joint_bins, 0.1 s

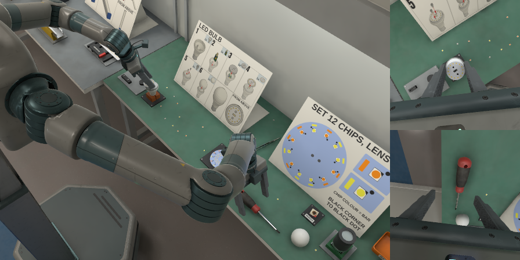R joints 73 70 -105 97 -119 73 -50, 498 -609 71, -2 -36 -93, 100 -5 0, 100. L joints 55 31 -79 116 -140 82 55, 568 56 110, 36 -17 -92, -43 -90 0, 47. Torso joints 792. Base. Camera -62 -924 1277, 41 45 -79, 74 -67 0

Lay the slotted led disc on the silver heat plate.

128 128 128 128 128 128 128 200 128 128 128 126 128 127 127 85 128 128 128 128
